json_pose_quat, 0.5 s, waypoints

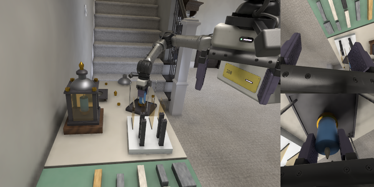R 426 -357 110, 0 0 -100, -65 -76 0, 41. L 498 382 483, 0 0 -100, 77 -64 0, 94. Base. Camera 741 629 603, -26 -86 -43, -96 26 7
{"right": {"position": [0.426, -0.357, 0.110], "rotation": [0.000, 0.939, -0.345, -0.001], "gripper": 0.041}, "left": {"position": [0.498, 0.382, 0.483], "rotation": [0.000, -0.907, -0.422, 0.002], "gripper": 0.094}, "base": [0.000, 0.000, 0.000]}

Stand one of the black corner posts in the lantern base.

{"right": {"position": [0.426, -0.357, 0.116], "rotation": [0.000, 0.938, -0.345, 0.001], "gripper": 0.056}, "left": {"position": [0.498, 0.383, 0.483]}}
